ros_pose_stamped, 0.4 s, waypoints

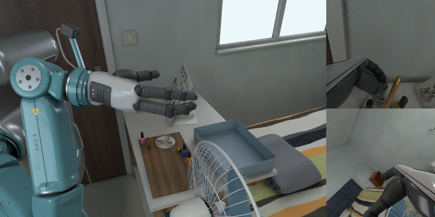R 521 -299 641, 86 48 -18, 48 -87 -6, 96, tips 15 -12 123, 21 106 124, 4 106 125. L 329 819 124, 71 33 -62, 42 -91 0, 9, tips 15 -35 124, 23 -59 125, 6 -59 125. Base. Camera 507 -663 805, 0 87 -50, 100 -3 -5
right_pose: {position: {x: 0.5205, y: -0.2988, z: 0.6410}, orientation: {x: -0.748, y: -0.173, z: -0.614, w: 0.182}}
right_gripper: {position: 0.0960}
right_thumb: {thumb_x: 0.0150, thumb_y: -0.0120, thumb_z: 0.1231}
right_index: {index_x: 0.0212, index_y: 0.1056, index_z: 0.1242}
right_middle: {middle_x: 0.0040, middle_y: 0.1063, middle_z: 0.1253}
left_pose: {position: {x: 0.3288, y: 0.8194, z: 0.1239}, orientation: {x: -0.879, y: -0.197, z: -0.425, w: 0.092}}
left_gripper: {position: 0.0092}
left_thumb: {thumb_x: 0.0149, thumb_y: -0.0348, thumb_z: 0.1241}
left_index: {index_x: 0.0231, index_y: -0.0588, index_z: 0.1246}
left_middle: {middle_x: 0.0061, middle_y: -0.0593, middle_z: 0.1250}
base: {forward: 0.0000, left: 0.0000, turn_left: 0.000}

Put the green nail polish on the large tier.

left_pose: {position: {x: 0.3302, y: 0.8196, z: 0.1226}, orientation: {x: -0.879, y: -0.197, z: -0.425, w: 0.093}}
left_gripper: {position: 0.0000}
left_thumb: {thumb_x: 0.0159, thumb_y: -0.0476, thumb_z: 0.1199}
left_index: {index_x: 0.0225, index_y: -0.0529, index_z: 0.1227}
left_middle: {middle_x: 0.0057, middle_y: -0.0532, middle_z: 0.1225}
base: {forward: -0.0003, left: -0.0001, turn_left: 0.000}
